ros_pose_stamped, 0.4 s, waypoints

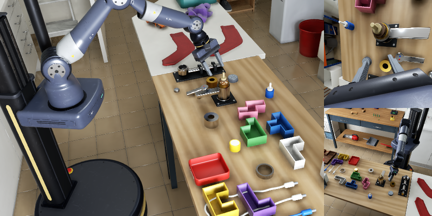R 660 252 911, 40 -3 -92, -69 -67 -28, 58. Camera 778 -1106 1750, -22 77 -60, 98 19 -10
pose: {position: {x: 0.6598, y: 0.2525, z: 0.9106}, orientation: {x: -0.892, y: 0.403, z: -0.194, w: 0.069}}
gripper: {position: 0.0583}

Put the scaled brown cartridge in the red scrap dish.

pose: {position: {x: 0.6774, y: 0.2176, z: 0.9397}, orientation: {x: -0.919, y: 0.210, z: -0.332, w: 0.044}}
